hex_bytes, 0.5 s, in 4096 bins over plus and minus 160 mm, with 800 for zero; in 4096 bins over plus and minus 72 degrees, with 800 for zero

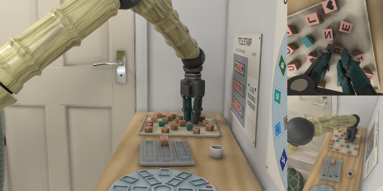R 185 317 1219, 0 100 0, 74 0 -67, 21. Camera 1150, 0 18 98, 100 1 0

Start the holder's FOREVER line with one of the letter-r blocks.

76881A5C98037FF8B3D59
